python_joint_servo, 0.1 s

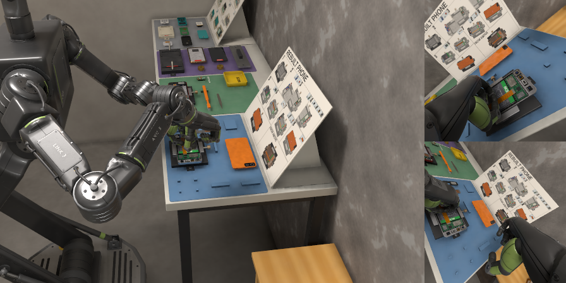R joints 55 51 -48 118 61 -78 25, 474 -171 143, 0 0 -100, 86 51 0, 25, tips 17 19 107, 17 74 108, 6 43 74, -10 41 66, -22 40 59. L joints 37 15 -60 114 7 -101 62, 433 13 24, 1 0 -100, -100 0 -1, 0, tips 17 -40 106, 20 -51 107, 7 -45 63, -10 -43 56, -22 -42 51. Torso joints 391. Base. Camera 372 -1207 868, 10 82 -56, 99 -13 -1
right.servo_j([0.957, 0.882, -0.831, 2.057, 1.058, -1.355, 0.428])
right.gripper.move(0.025)
right.move_thumb(0.017, 0.019, 0.107)
right.move_index(0.017, 0.074, 0.108)
right.move_middle(0.006, 0.043, 0.074)
right.move_ring(-0.010, 0.041, 0.066)
right.move_little(-0.022, 0.040, 0.059)
left.servo_j([0.648, 0.260, -1.040, 1.991, 0.123, -1.762, 1.082])
left.gripper.move(0.000)
left.move_thumb(0.017, -0.040, 0.106)
left.move_index(0.020, -0.051, 0.107)
left.move_middle(0.007, -0.045, 0.063)
left.move_ring(-0.010, -0.043, 0.056)
left.move_little(-0.022, -0.042, 0.051)
torso.move(0.391)
base.move(0.000, 0.000, 0.000)

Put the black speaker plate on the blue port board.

right.move_thumb(0.016, 0.019, 0.107)
right.move_little(-0.021, 0.040, 0.058)
left.servo_j([0.655, 0.258, -1.033, 1.999, 0.130, -1.777, 1.077])
left.move_thumb(0.018, -0.041, 0.105)
left.move_index(0.020, -0.049, 0.106)
left.move_middle(0.006, -0.044, 0.066)
left.move_ring(-0.010, -0.042, 0.059)
left.move_little(-0.021, -0.041, 0.053)
